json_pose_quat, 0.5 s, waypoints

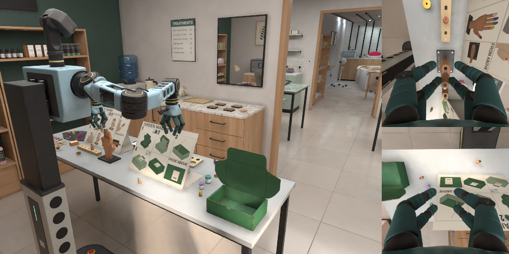R 340 -431 1114, 0 0 -100, 0 100 0, 31, tips 19 -24 131, 19 24 131, -19 24 131, -19 -24 131. L 374 218 1023, 0 1 -100, 100 0 0, 32, tips 19 24 131, 19 -24 131, -19 -14 134, -19 14 133. Base. Camera -572 -1219 1515, 76 57 -30, 59 -80 -1
{"right": {"position": [0.340, -0.431, 1.114], "rotation": [0.001, 0.000, -1.000, 0.000], "gripper": 0.031, "thumb": [0.019, -0.024, 0.131], "index": [0.019, 0.024, 0.131], "middle": [-0.019, 0.024, 0.131], "ring": [-0.019, -0.024, 0.131]}, "left": {"position": [0.374, 0.218, 1.023], "rotation": [0.001, -0.707, -0.707, -0.003], "gripper": 0.032, "thumb": [0.019, 0.024, 0.131], "index": [0.019, -0.024, 0.131], "middle": [-0.019, -0.014, 0.134], "ring": [-0.019, 0.014, 0.133]}, "base": [0.000, 0.000, 0.000]}

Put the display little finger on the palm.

{"right": {"position": [0.340, -0.429, 1.115], "gripper": 0.032}, "left": {"position": [0.374, 0.212, 1.007], "rotation": [-0.004, -0.710, -0.705, 0.002], "middle": [-0.019, -0.002, 0.130], "ring": [-0.019, 0.001, 0.129]}}
